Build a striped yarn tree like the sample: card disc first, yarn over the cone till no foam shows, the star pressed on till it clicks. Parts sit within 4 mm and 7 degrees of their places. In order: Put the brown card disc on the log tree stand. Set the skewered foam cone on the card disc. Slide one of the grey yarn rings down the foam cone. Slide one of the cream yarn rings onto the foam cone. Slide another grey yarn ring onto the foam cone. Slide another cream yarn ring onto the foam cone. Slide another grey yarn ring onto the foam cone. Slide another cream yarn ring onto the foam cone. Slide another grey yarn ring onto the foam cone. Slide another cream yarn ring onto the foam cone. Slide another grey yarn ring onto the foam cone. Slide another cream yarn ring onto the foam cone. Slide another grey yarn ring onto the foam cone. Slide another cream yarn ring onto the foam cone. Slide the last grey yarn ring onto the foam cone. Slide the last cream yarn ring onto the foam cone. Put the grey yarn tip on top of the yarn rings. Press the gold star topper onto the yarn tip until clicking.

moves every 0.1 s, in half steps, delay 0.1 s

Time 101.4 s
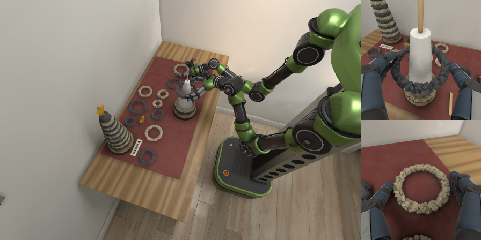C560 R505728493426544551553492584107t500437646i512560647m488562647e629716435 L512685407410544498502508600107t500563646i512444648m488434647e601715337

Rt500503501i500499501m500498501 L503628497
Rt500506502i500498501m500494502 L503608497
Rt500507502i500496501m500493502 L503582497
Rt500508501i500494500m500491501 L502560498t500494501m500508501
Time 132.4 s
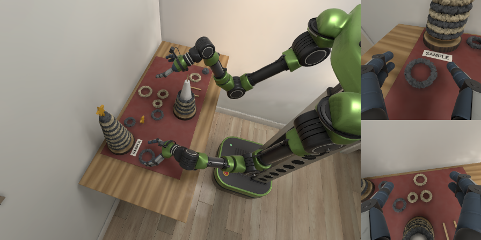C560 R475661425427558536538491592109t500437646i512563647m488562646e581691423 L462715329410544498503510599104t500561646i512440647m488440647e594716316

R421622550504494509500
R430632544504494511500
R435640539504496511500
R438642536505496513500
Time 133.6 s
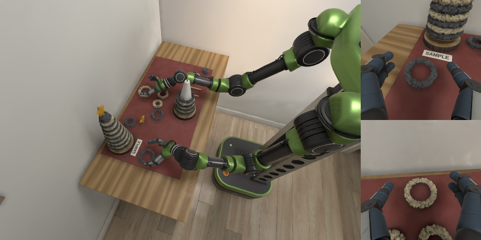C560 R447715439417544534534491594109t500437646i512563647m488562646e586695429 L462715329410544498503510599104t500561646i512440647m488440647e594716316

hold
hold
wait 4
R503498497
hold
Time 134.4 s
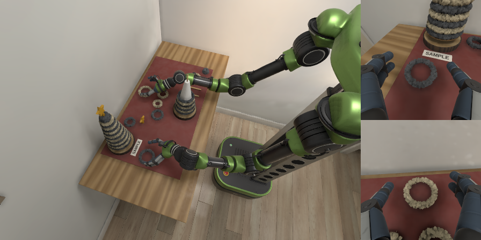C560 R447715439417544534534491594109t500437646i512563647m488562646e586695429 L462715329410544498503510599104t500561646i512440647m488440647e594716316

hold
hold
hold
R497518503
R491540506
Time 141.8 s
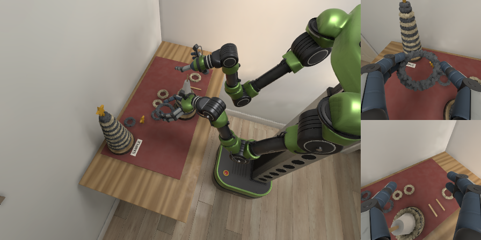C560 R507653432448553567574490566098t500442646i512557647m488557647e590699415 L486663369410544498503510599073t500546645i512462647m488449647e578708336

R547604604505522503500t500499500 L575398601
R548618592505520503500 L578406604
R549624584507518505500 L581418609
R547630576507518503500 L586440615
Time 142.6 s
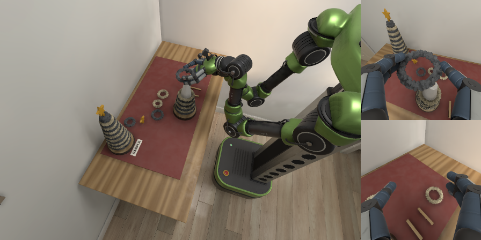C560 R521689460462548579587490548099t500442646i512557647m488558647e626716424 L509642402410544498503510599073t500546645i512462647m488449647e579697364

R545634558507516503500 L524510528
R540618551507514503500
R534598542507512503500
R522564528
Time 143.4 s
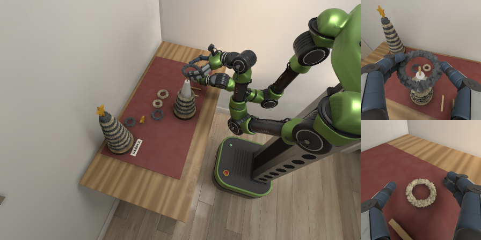C560 R529715472470544585592490538099t500442646i512557647m488558647e643718424 L513644408410544498503510599073t500546645i512462647m488449647e582698365

hold
hold
hold
L501500496
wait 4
R501520504 L489522498
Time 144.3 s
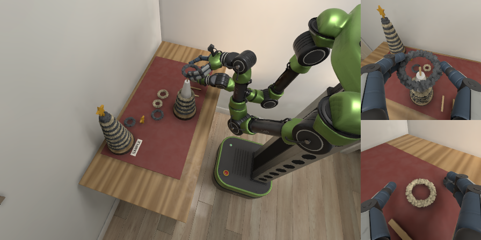C560 R529715472470544585592490538099t500442646i512557647m488558647e643718424 L513644408410544498503510599073t500546645i512462647m488449647e582698365

R498540509 L479548498
R497556513 L477590499
R495558515 L485620499
R497550513 L495640497
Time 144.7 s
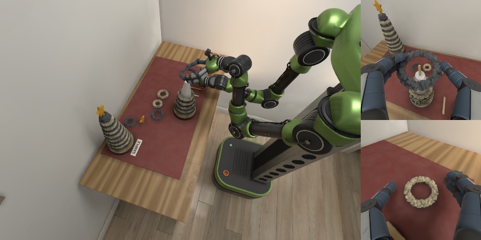C560 R528722474470544585592490538099t500442646i512557647m488558647e644718424 L510655408410544498503510599073t500546645i512462647m488449647e585704358

R500540508t500504500i500497500m500496500 L501644496
R501526504t500512500i500489500m500488500 L503632497500500500500
R500514502 L502614498
Rt500511500i500489500m500488500 L502588498
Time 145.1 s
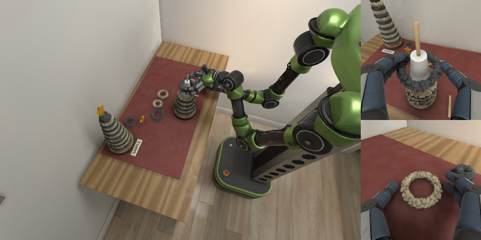C560 R528728475470544585592490538082t500451646i512549647m488549647e645718424 L510676408410544498503510599073t500546645i512462647m488449647e595712344

Rt500500499i500501500m500499500 L502564498t500494500m500510500
Rt500502500i500500499m500497500 L502538498t500498500m500503500
Rt500506500i500498500m500495500 L502520500t500501500i500499500m500499500
Rt500508500i500495500m500493500 Lt500502500i500497500m500498500
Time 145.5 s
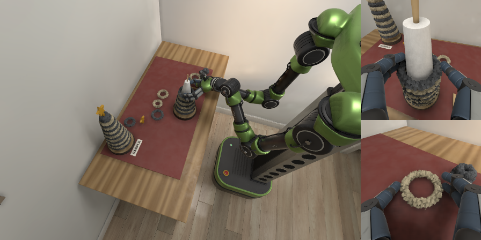C560 R528728475470544585592490538078t500453645i512547647m488548647e645718424 L510684408410544498503510599074t500546645i512462647m488448646e599714340

R502494498 L502502500t500503500i500496500m500497500
R501468496t500509500i500494500m500489500 L504500499t500504500i500495500m500496500
R500436490500498500500t500509500m500488500 L508496498t500511500i500482500m500489500
R495400475500494500500i500496500m500487500 L516474499t500512500i500481500
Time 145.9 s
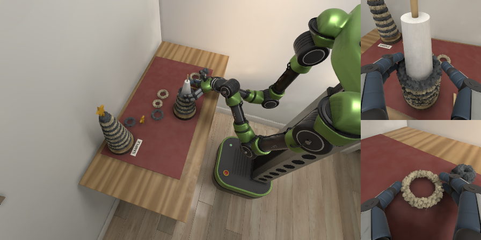C560 R528726475470544585592490538073t500455645i512542647m488549647e645718424 L510685408410544498503510599082t500550645i512458647m488445647e599714339

R493376459500490500500t500509499 L522446499500504498500m500494500
R490364443500486500500 L506410501501508494500m500501500
R488358433500484500500 L482386502500514490500m500503500
R487360429500482500500 L449376499499520486500
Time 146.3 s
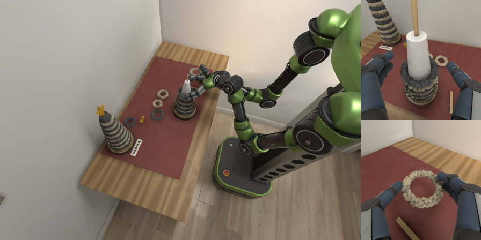C560 R526705468465544583589490544071t500456645i512539647m488549647e639718424 L511674408411546501506510599104t500561645i512440647m488439647e594712345

R484360426500482500500 L421380496499526484500t500495500i500504500m500503500
R486360425498480498500 L400394491497530484500i500505500m500505500
R488360425498480498500 L384412484497532486500
R488358423498480498500 L374444476497536488500t500498500i500501500m500501500
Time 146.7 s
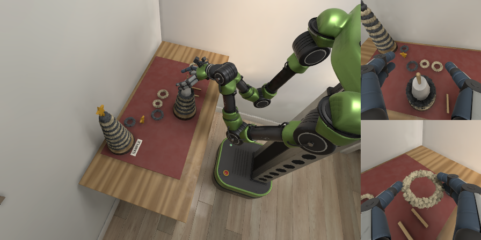C560 R524684456457545578584490553071t500456645i512539647m488549647e626716423 L498658408416554512521510597096t500556645i512444647m488443647e574700355

R488360423500480500500 L370480467498538492500i500501500m500502500
R487362419500480500500 L383530460499538496500
R483368414500480500500 L401572456502536502500
R482374406500480500500 L425606457503530505500
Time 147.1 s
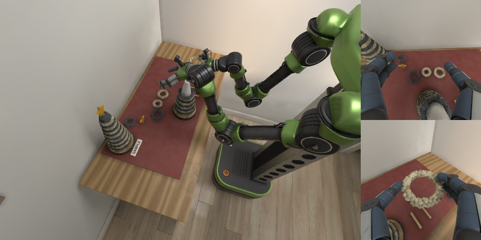C560 R521663444449545573578490561071t500456645i512539647m488549647e608710419 L479659403422556528540511591094t500556645i512445647m488445647e561695347

R478382398500480500500 L446626458506526507500
R474396387500480500500 L463636463506522509500
R472410377500478502500 L474642467506518509500
R469436367500478502500 L484646471506516511500
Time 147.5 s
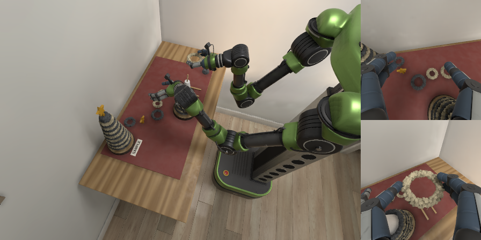C560 R517647427441545567571489569071t500456645i512539647m488549647e593700410 L471679397424553539551510585094t500556645i512445647m488445647e567702336

R471462365500476502500 L491648475504516511500
R476492376500478502500 L498648480504514511500
R482510397500482502500 L503642485506514511500
R492516432 L508626490506512509500
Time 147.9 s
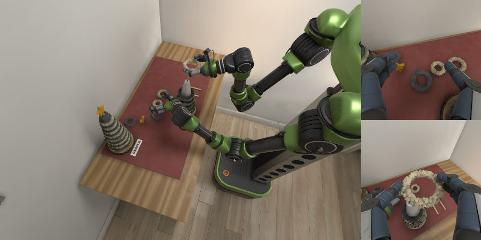C560 R513643407434544560563490577071t500456645i512539647m488549647e591696400 L470701394425547547557511581094t500556645i512445647m488445647e577709330

L509604496504510507500
L508568498
R502500498500498500500
L504514501
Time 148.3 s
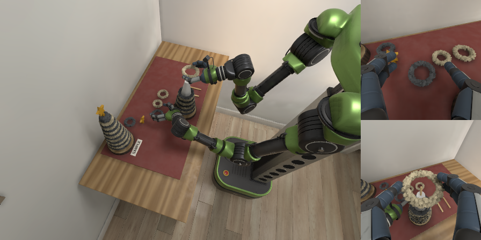C560 R512644403432544559561490578071t500456645i512539647m488549647e593697399 L471715393426544551560511579094t500556645i512445647m488445647e582711328

hold
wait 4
R502500502 L502498502
R505500503 L503496503
hold
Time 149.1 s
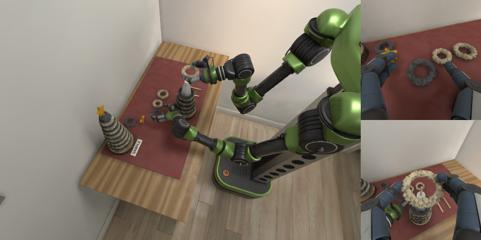C560 R512644403432544558561490579071t500456645i512539647m488549647e593697399 L471715394426544551560511579094t500556645i512445647m488445647e582711328

hold
L502498502
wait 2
R491520506 L497520505
R482544512502500500500 L491542508502502500500
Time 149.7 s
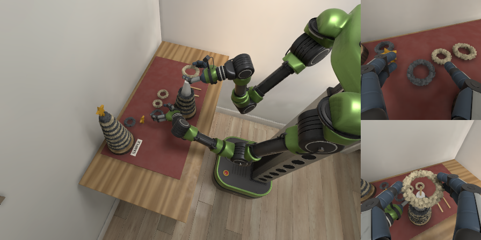C560 R512645403432544558561490579071t500456645i512539647m488549647e593697399 L471715394426544551560511579094t500556645i512445647m488445647e582711328

R482582512 L488556511
R490612508 L488558513
R497628505 L490550510
R502630502 L493538508t500495500i500504500m500504500
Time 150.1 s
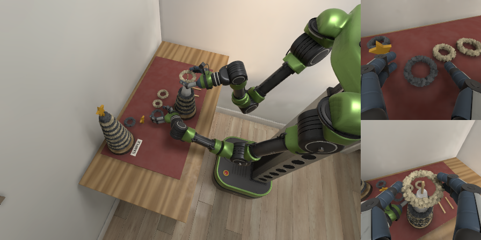C560 R509659405432544559561489578071t500456645i512539647m488549647e602705404 L469724396426544552561510578094t500556645i512445647m488445647e581711328

R504618501 L497524505t500487500i500512500m500512500
R504602501 Li500512500m500512500
R504578501 L500506502t500488500i500512500m500512500
R502556502t500505500m500490499 Lt500495500i500505500m500505500
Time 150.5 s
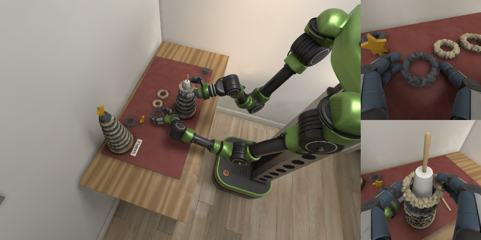C560 R509676405432544559561489579071t500456645i512539647m488549647e614711409 L468728396426544552561511578071t500544645i512457647m488455647e581711328

R502534500t500502500m500496500 Lt500501500i500505500m500499500
R502518500t500499500i500501500m500501500 Lt500498500i500501500m500502500
Rt500498500i500503500m500502500 Lt500494500i500503500m500505500
Rt500497500i500504500m500503500 Lt500490500i500505500m500508500
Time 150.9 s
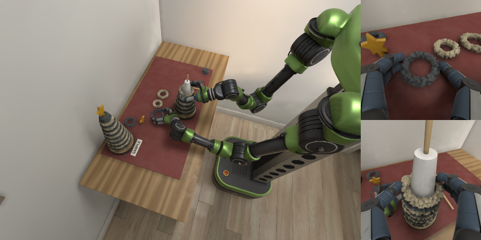C560 R509681405432544559561489579074t500454645i512540647m488551647e617712411 L468728396426544552561511578068t500543645i512460647m488455647e581711328

R504500499t500496500i500505500m500504500 Lt500491499m500509500
R506496499t500488500i500516500m500511500 Lt500491499i500505500m500511500
R511474494498498500500m500508500 Lt500491499i500504499m500512499
R513446493498496498500m500504500 Lm500513499
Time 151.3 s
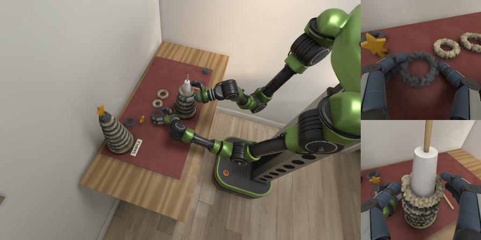C560 R510680404432544559561489579094t500445645i512553647m488560647e617712410 L468728396426544552561511578063t500540645i512466646m488454647e581711328

R497414505495488495500t500497500m500497500
R474392524494482491500 L502494500
R453384547494474489500 L500470500
R436388563494468489500t500505501i500497500m500497500 L500440498500498500500
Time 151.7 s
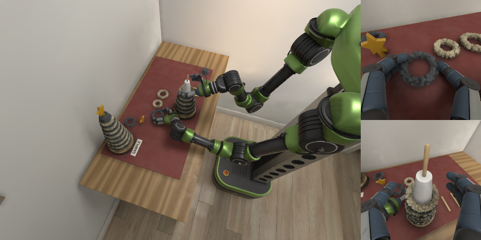C560 R507666406429548552554489583098t500442645i512557647m488557647e605707409 L468727396426544552561511578062t500540645i512467646m488454647e581711328

R427404577494462489500t500505500i500496500m500495500 L499404496498494500500
R421424589494458489500 L501378494498490500500
R422458593494454491500t500502500i500499500m500498500 L503362493498486498500
R426496594497450495500t500506500i500495500m500495500 L505354493500482498500
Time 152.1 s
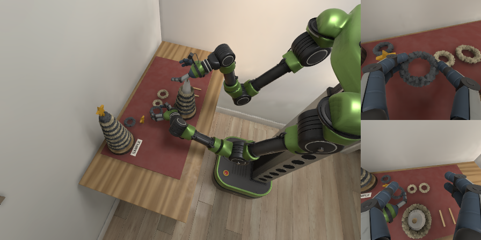C560 R494654418423554535535489593090t500447645i512553647m488553647e587696418 L467711395424544548558511581062t500540645i512467646m488454647e579710329

R437542587498448498500t500500501i500499500m500499500 L509352494500480498500
R445580577498450502500t500499500 L516350497500478498500
R459610564499454504500 L522352499497478497500
R468628552499458506500 L529352504499476496500
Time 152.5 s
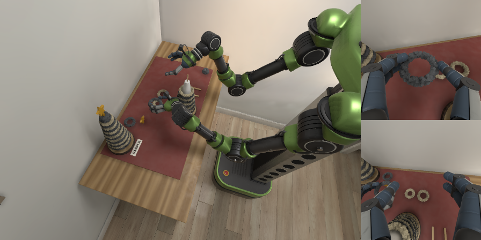C560 R484663430417554514509489599087t500447646i512552647m488552647e588697432 L469689394420546539549511586062t500540645i512467646m488454647e574707332

R476638540500464508500 L537354509499476496500
R482644530500466510500 L544358513500476498500
R485646524500470510500 L555362517500476498500
R488646521501470512500 L563366519500476500500
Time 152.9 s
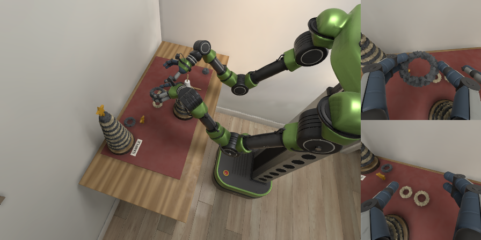C560 R480685435414551498491489599088t500447646i512552647m488552647e597703436 L475667396417548529538511592062t500540645i512467646m488454647e568702339

R490646519498472511500 L577374524500474500500
R493642516498472511500 L590384528500474500500
R495626513498476509500 L605400531500472502500
R496604509500480508500 L616418534501470504500
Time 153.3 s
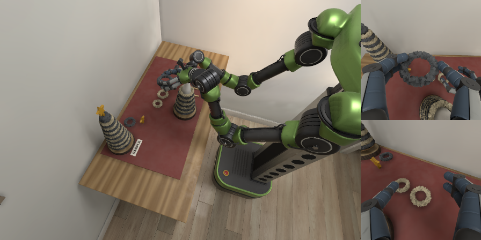C560 R478707437413546484477489597088t500447646i512552647m488552647e602705438 L487649400414548517525511596062t500540645i512467646m488454647e565696351

R497566505 L626444536501470506500
R500534500 L630470535501470506500
L619494530501474506500
L599512522501478504500
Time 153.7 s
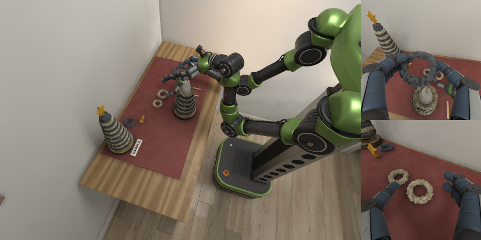C560 R478715438412544480472488595088t500447646i512552647m488552647e603706439 L506642406411545504510511599062t500540645i512467646m488454647e575696363

L564514513501484504500
hold
hold
hold
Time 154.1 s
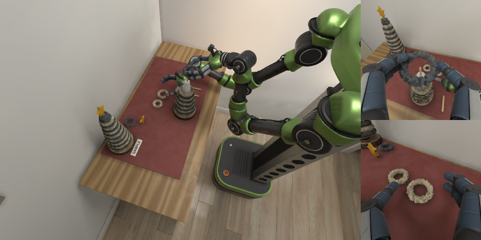C560 R478715438412544480472488595088t500447646i512552647m488552647e602706439 L513644407410543498503511599062t500540645i512467646m488454647e582698365

hold
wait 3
R499498496 L501500496
hold
hold
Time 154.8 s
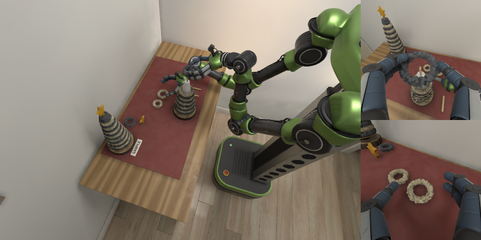C560 R478715438412544480472488595088t500447646i512552647m488552647e602705439 L513644407410544498503511599062t500540645i512467646m488454647e582698365

hold
hold
R495520495 L490516500
R489540494 L480538500
R484556493 L480574500
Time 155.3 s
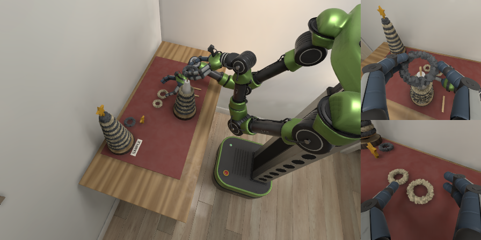C560 R477718438412544480472488595088t500447646i512552647m488552647e602705439 L512646407410543498503511599062t500540645i512467646m488454647e582699364

R482558494500498500500 L485600499
R486548493 L495616497
R490538494t500504500i500497500m500496500 L502616498
R495524495500500500500t500512500i500489500m500488500 L503604497
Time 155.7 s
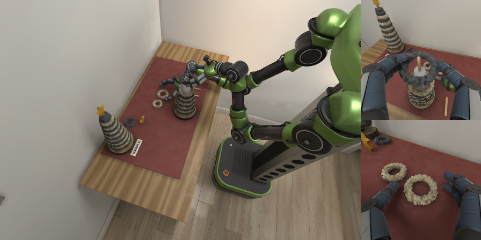C560 R474726437413544479471488595087t500447646i512552647m488551647e601704439 L510662408410544498503511599062t500540645i512467646m488454647e589707353

L503590497
Rt500512500i500489500m500488500 L502568498
Rt500501500i500500499m500499500 L502550498t500494499m500510499
R502500500t500503500i500498500m500497500 L502530498t500498500m500503500
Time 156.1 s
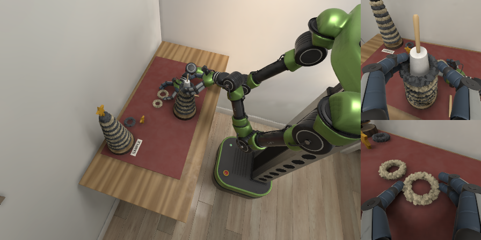C560 R474728436413544479471488595066t500458646i512540647m488542647e600704439 L510675408410543498503511599063t500540645i512467646m488454647e595712345

Rt500506499i500497499m500494499 L502516498t500501500i500499500m500499500
Rt500509499i500495500m500492499 Lt500502500i500498500m500498500
Rt500507499 Lt500503500i500496500m500497500
Rt500509499i500495500m500489499 L504500499t500504500i500495500m500496500
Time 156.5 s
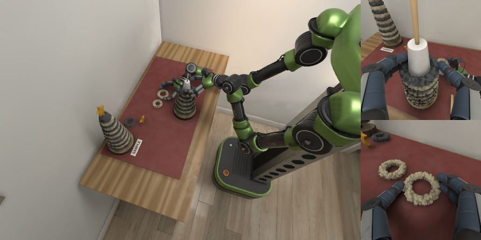C560 R474728437413544479471488595063t500460645i512537646m488542647e600704439 L510677407410543498503511599067t500543645i512466646m488452647e596713343

Rt500509499i500495499m500488499 L506494499t500512500i500482501m500489500
L512470497502500498500t500512500i500482501
R502494500i500498500 L509440494501498494500m500495500
R502470498 L481410490501496487500i500493500m500502500
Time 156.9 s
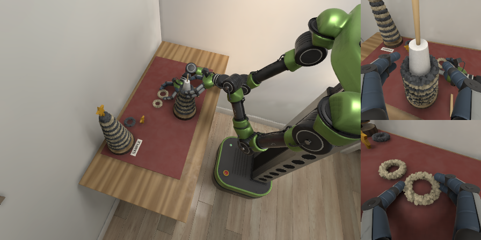C560 R474728437413544479471488595060t500461645i512533646m488542647e600704439 L511674407410544498503510599092t500554645i512449647m488442647e595712345

R503442497500502500500 L444394485500492480500t500501500
R505406495500508498500 L404396480501490475500
R510380492502512498500 L378410477500490473500t500496500i500504500m500504500
R514362487501516496500 L363442472501488475500t500495500m500505500
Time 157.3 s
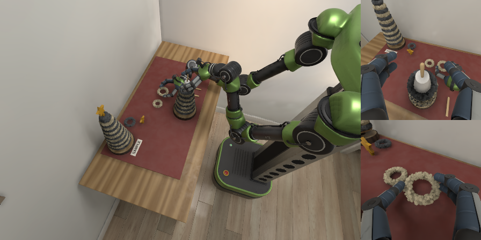C560 R474717436412545482474489596060t500461645i512533646m488542647e600704438 L500659405416554494499510600092t500555645i512447647m488446647e578700358

R519354484501520496500 L356474468501488477500t500496500m500505500
R522352481501524496500 L356514468502490481500t500496500i500502500
R524352478501526496500 L362548466503490485500t500499500
R526354478499526496500 L372578466502492489500
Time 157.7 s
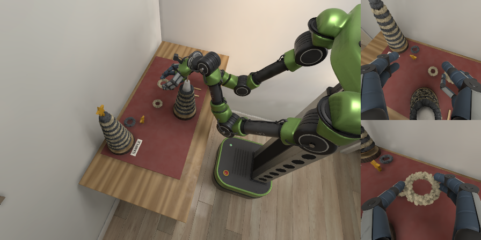C560 R477695434412547492485488598060t500461645i512533646m488542647e599704436 L478658400424564490495510599083t500550645i512450647m488450647e563691358

R528354478499526496500 L382596466500492492500t500501500
R534356476499528496500 L390610466501494494500
R537356472499530496500 L397618467501494496500
R542360466500532498500 L403624466
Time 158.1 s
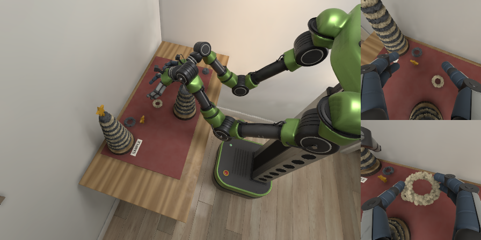C560 R482673431413549505499489599060t500461645i512533646m488542647e594701434 L460674395427567487491510599083t500551645i512450647m488450647e559691352

R548364459500534498500 L406628463502496498500
R557372451500536500500 L408628462
R567382441500538502500 L410630464500496498500
R576398426501540504500 L412630464500496498500
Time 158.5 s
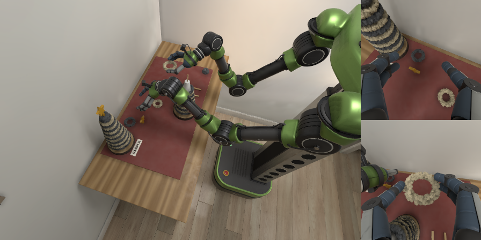C560 R489653425416550520517489598060t500461645i512533646m488542647e586696428 L445693390429569485489510599083t500551645i512450647m488450647e557692346

R586418414501542506500 L415626465500496498500
R592444405503544505500 L424612469
R596470404504542507500 L437592475500498500500
R588494414504538507500 L460562484
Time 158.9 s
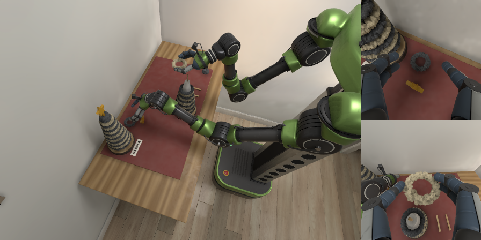C560 R503643412421547539538488592060t500461645i512533646m488542647e585694412 L432711385430570484487510599083t500551645i512450647m488450647e552688344

R574510433504532507500
R550514458503522505500
R528510480
hold
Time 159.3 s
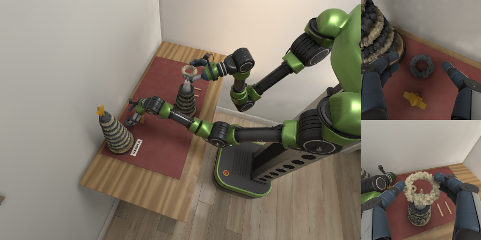C560 R512644403426544550551488585060t500461645i512533646m488542647e592698402 L430715383430569483487510599083t500551645i512450647m488450647e551687344

R506500499500502500500
hold
hold
hold
hold
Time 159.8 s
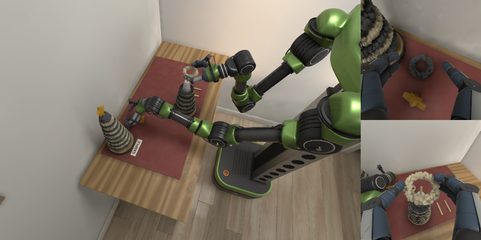C560 R512644403426544551552488585060t500461645i512533646m488542647e593698401 L430715383430569483487510599083t500551645i512450647m488450647e551687344

hold
R503500503 L502496502
hold
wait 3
R491522506 L498520500
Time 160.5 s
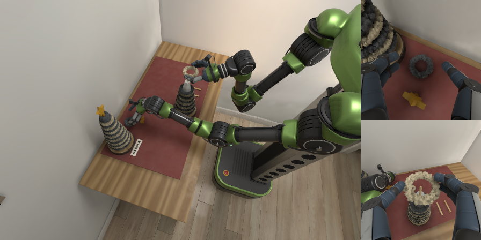C560 R512644403426544551552488585060t500461645i512533646m488542647e593698402 L430715384430569483487510599083t500551645i512450647m488450647e551687344

R482548512 L492540500
R482588512 L487556499
R490614508 L485558499
R499620504 L487550499
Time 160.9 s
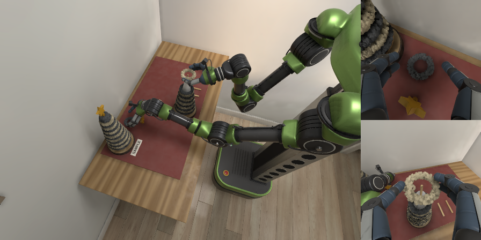C560 R510655405426544551552488585060t500461645i512533646m488542647e600703406 L428722383430569483487510599083t500551645i512450647m488450647e550686344

R502610502 L491538498t500496500i500504500m500504500
R504586501 L495524497t500488500i500511500m500512500
R504564501t500506500m500491500 Lt500488500i500512500m500512500
R504540499500500500500t500502500m500497500 Lt500488500i500512500m500512500
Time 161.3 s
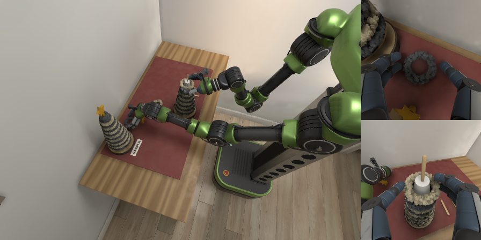C560 R510670405426544551552488585060t500461645i512533646m488543647e611710410 L426727383430569483487510599066t500542645i512459647m488459647e549685344

R502522500t500499500i500501500m500501500 L502500500t500499500i500501500m500501500
Rt500498500i500503500m500502500 Lt500496500i500502500m500503500
Rt500496500i500504500m500503500 Lt500493499i500503499m500506499
R504500499t500496500i500505500m500504500 Lt500491499i500505499m500508499
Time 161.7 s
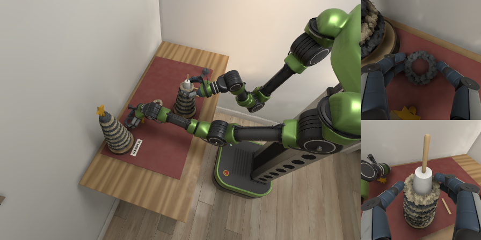C560 R510673405426544551552488585064t500458645i512535646m488545647e613711411 L426727383430569484487510599060t500539646i512463647m488461647e549685344

R508496498t500488500i500516500m500511500 L502494502t500490499i500506499m500510499
R523478491500502498500t500490500m500508500 L505470503t500491499
R543456489499504496500t500493500i500512500m500503500 L511438506t500491499i500504500m500511499
R569432496496512493500 L524400515500500502500m500512499
